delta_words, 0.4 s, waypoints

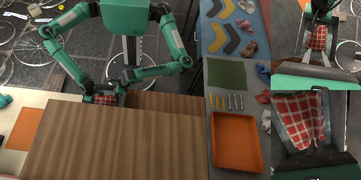R -309 1204 538, -2 99 -15, -14 -15 -98, 9. L -137 1073 547, -45 89 -2, 13 9 99, 34. Base. Camera 1277, -1 88 47, 100 1 0

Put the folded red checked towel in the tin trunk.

R left 1 up 3 near 8 tipnear 3 tipleft 1 open 40 L right 0 B500500500
